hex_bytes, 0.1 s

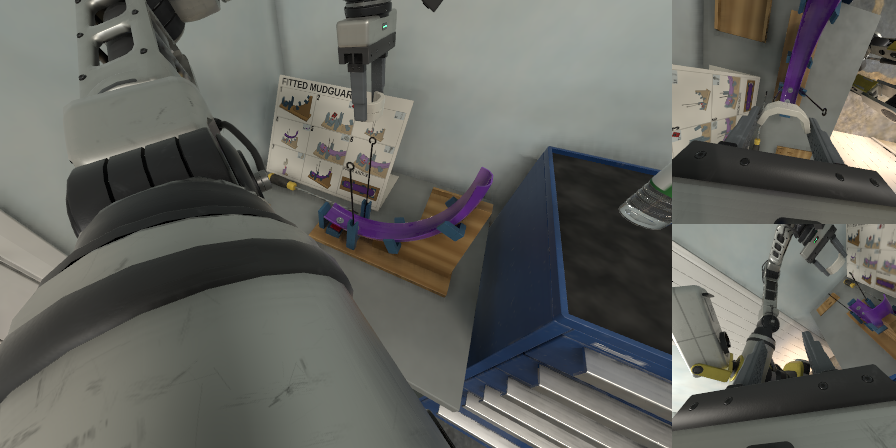R 297 26 115, -91 22 35, 41 63 66, 50. L 58 175 437, 11 99 -6, -47 0 -88, 64. Base. Head 60 48. Camera 1269, 0 74 67, 100 0 0

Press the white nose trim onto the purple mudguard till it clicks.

8008008008008008008AC94180A80980080080081F800800800800800
